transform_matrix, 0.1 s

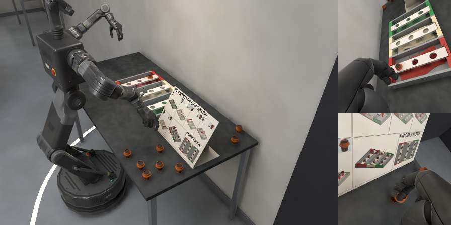R 216 -528 118, 0 1 -100, 33 -94 -1, 53, tips 15 13 124, 24 80 126, 7 80 125, -10 40 66, -21 39 59. L 522 295 333, -1 0 -100, -20 98 0, 72, tips 15 -3 124, 24 -90 126, 6 -90 125, -10 -40 66, -21 -39 60. Base. Camera -545 -1579 1157, 53 61 -59, 76 -65 1
right matrix: 0.944 0.330 -0.002 0.216 0.330 -0.944 0.008 -0.528 0.001 -0.008 -1.000 0.118; gripper: 0.053; thumb: 0.015 0.013 0.124; index: 0.024 0.080 0.126; middle: 0.007 0.080 0.125; ring: -0.010 0.040 0.066; little: -0.021 0.039 0.059
left matrix: -0.979 -0.202 -0.006 0.522 -0.202 0.979 0.000 0.295 0.006 0.001 -1.000 0.333; gripper: 0.072; thumb: 0.015 -0.003 0.124; index: 0.024 -0.090 0.126; middle: 0.006 -0.090 0.125; ring: -0.010 -0.040 0.066; little: -0.021 -0.039 0.060
base: 0.000 0.000 0.000

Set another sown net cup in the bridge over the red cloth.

right matrix: 0.965 0.264 0.005 0.208 0.264 -0.965 0.003 -0.578 0.005 -0.002 -1.000 0.112; middle: 0.007 0.081 0.125; ring: -0.010 0.041 0.066; little: -0.021 0.039 0.060
left matrix: -0.979 -0.202 -0.008 0.522 -0.202 0.979 -0.002 0.295 0.008 0.000 -1.000 0.333; index: 0.024 -0.091 0.126
